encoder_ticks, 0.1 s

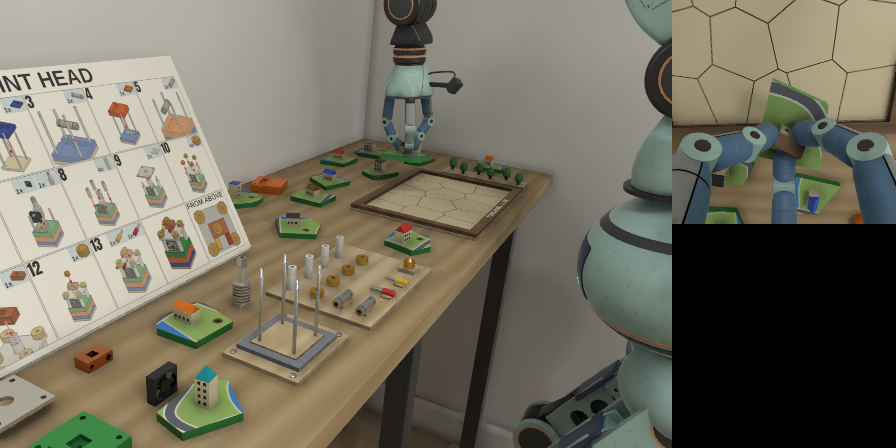R joints 5 22 111 -2 43 -61, 416 -52 103, -8 -4 -100, 53 85 -7, 13, tips 0 -14 146, 14 8 146, -12 7 146. Torso joints 269. Base. Camera -28 1026 380, 45 -82 -36, -86 -50 7
2110,2297,3313,2020,2541,1349,13,0,-14,146,14,8,146,-12,7,146,269,0,0,2048

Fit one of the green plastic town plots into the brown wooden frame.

2190,2309,3297,2010,2535,1178,0,0,-8,143,4,4,142,-3,2,142,269,0,0,2048
